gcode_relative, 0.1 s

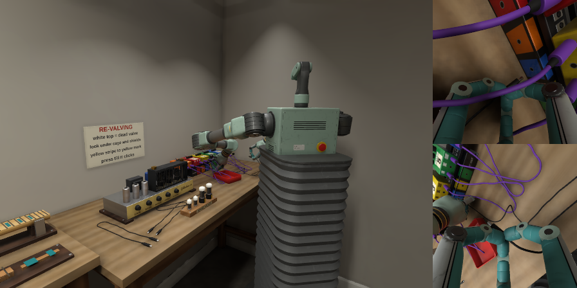R 467 94 121, 41 48 -78, -51 -59 -63, 2, tips 0 -9 127, 9 2 132, -9 2 132. L 556 346 17, 36 44 -82, 52 63 57, 1, tips 0 9 129, 9 -1 134, -8 -1 134. Base. Camera -1002 527 482, 98 -12 -17, -12 -99 1

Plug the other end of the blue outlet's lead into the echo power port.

T1 G91 G1 X0.0 Y0.0 Z0.0 A0.0 B0.0 C0.0 S0.0
T2 G91 G1 X1.5 Y1.4 Z0.1 A0.0 B0.0 C0.0 S1.7
T2 M100 (thumb) 0.0 -1.4 -0.8
T2 M100 (index) -0.1 1.1 -0.5
